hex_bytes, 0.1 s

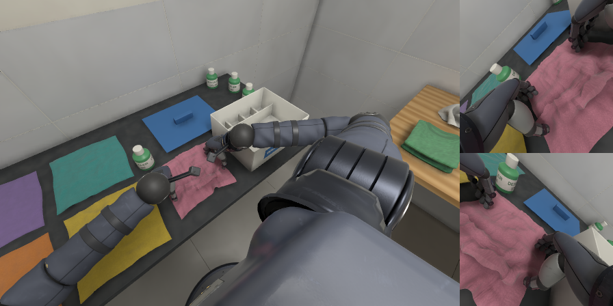R -53 583 422, -2 100 -3, -70 0 72, 69, tips 15 5 124, 21 89 125, 4 89 125, -12 90 122, -28 91 108. L -200 583 305, 3 100 1, 43 0 -90, 70, tips 15 -4 125, 21 -89 125, 4 -89 125, -13 -90 122, -28 -92 108. Base. Head -48 52. Camera 601, 0 79 62, 100 0 0

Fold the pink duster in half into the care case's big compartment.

7FE7FF81C7EB7EC7FF46980080080080080080080080080080080080080080080080180182B80080080044F800800800800800800800800800800800800800800800800800800800800
